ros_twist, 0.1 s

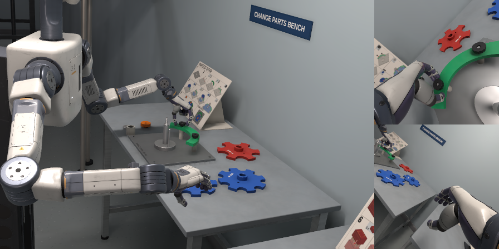R 558 -320 214, 31 40 -86, 53 68 50, 56, tips 15 11 125, 21 82 126, 4 82 125, -12 83 122, -27 85 109. L 485 579 95, 0 0 -100, -96 -28 0, 41, tips 15 -19 124, 24 -74 125, 6 -74 125, -10 -40 66, -22 -39 59. Base. Camera 548 -1542 887, -2 94 -35, 100 5 8

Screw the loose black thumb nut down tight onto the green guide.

right_twist: {linear: {x: 0.000, y: 0.000, z: 0.000}, angular: {x: 0.00, y: 0.00, z: 0.00}}
right_gripper: {position: 0.056}
right_thumb: {thumb_x: 0.000, thumb_y: 0.000, thumb_z: 0.000}
right_index: {index_x: 0.000, index_y: 0.000, index_z: 0.000}
right_middle: {middle_x: 0.000, middle_y: 0.000, middle_z: 0.000}
right_ring: {ring_x: 0.000, ring_y: 0.000, ring_z: 0.000}
right_little: {little_x: 0.000, little_y: 0.000, little_z: 0.000}
left_twist: {linear: {x: 0.000, y: 0.000, z: 0.000}, angular: {x: 0.02, y: -0.03, z: 0.57}}
left_gripper: {position: 0.041}
left_thumb: {thumb_x: 0.000, thumb_y: 0.000, thumb_z: 0.000}
left_index: {index_x: 0.000, index_y: 0.000, index_z: 0.000}
left_middle: {middle_x: 0.000, middle_y: 0.000, middle_z: 0.000}
left_ring: {ring_x: 0.000, ring_y: 0.000, ring_z: 0.000}
left_little: {little_x: 0.000, little_y: 0.000, little_z: 0.000}
cmd_vel: {linear: {x: 0.000, y: 0.000}, angular: {z: 0.00}}
